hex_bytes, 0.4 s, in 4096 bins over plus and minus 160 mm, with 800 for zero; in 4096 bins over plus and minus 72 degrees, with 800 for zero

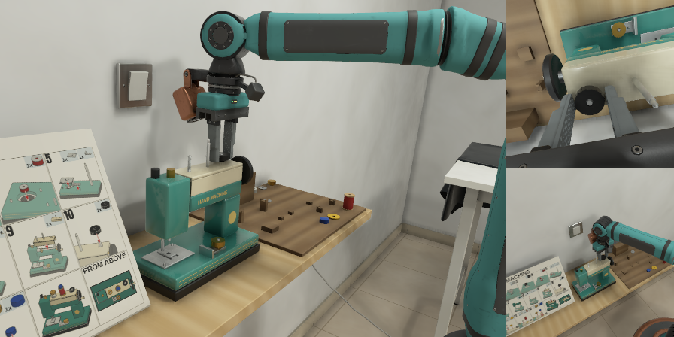R -48 200 818, 0 100 0, -54 0 -84, 36. Base. Camera 405, 2 27 96, 100 -7 0

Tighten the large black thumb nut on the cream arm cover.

7FB7FF8028058022F5AC8800800800
